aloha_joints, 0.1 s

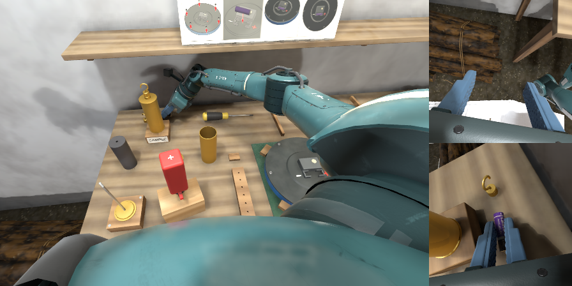R joints 66 33 -78 46 -63 50 -56, 661 -207 38, 36 60 -72, 79 -61 -11, 12. L joints 91 122 -88 125 -72 68 -35, 285 448 203, 40 -29 -87, -58 -82 1, 64. Torso joints 397. Base. Head -35 50. Camera 93 -44 520, 53 -37 -76, -57 -82 0
[1.586, 2.134, -1.535, 2.178, -1.252, 1.190, -0.619, 0.58, 1.154, 0.569, -1.354, 0.809, -1.100, 0.865, -0.983, 0.11, 0.397, 0.000, 0.000, 0.000, -0.606, 0.867]

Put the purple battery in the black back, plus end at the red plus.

[1.586, 2.135, -1.533, 2.180, -1.252, 1.190, -0.618, 0.58, 1.133, 0.615, -1.336, 0.865, -1.089, 0.838, -0.993, 0.07, 0.397, 0.000, 0.000, 0.000, -0.604, 0.867]
